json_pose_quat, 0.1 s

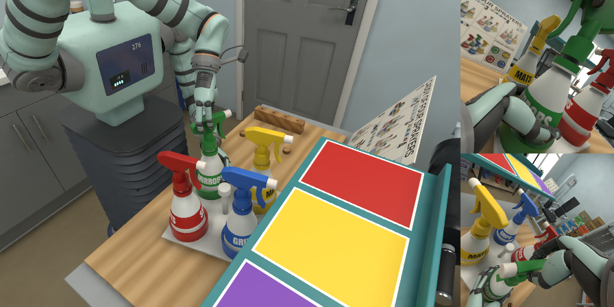R 445 -61 244, 0 0 -100, 39 -92 0, 18, tips 10 25 103, 20 49 103, 5 64 104. L 441 -71 70, 20 -95 -24, -98 -21 -1, 67, tips 18 -1 104, 23 -80 105, 6 -82 105. Base. Camera 793 -462 607, -44 61 -66, 82 57 -2
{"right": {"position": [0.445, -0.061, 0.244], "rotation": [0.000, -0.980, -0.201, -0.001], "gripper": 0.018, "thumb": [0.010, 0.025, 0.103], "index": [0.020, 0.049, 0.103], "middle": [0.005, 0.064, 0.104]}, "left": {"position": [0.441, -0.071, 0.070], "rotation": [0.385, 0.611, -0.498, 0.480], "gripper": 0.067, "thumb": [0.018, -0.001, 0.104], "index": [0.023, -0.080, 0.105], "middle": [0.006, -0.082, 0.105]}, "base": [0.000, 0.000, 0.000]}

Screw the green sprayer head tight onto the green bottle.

{"right": {"position": [0.445, -0.060, 0.246], "rotation": [0.000, -0.977, -0.213, -0.001], "gripper": 0.005, "thumb": [0.013, 0.031, 0.102], "index": [0.019, 0.047, 0.103], "middle": [0.005, 0.061, 0.104]}, "left": {"position": [0.441, -0.071, 0.063], "rotation": [0.385, 0.614, -0.495, 0.479], "gripper": 0.052, "thumb": [0.015, -0.037, 0.100], "index": [0.019, -0.060, 0.106], "middle": [0.005, -0.065, 0.105]}}
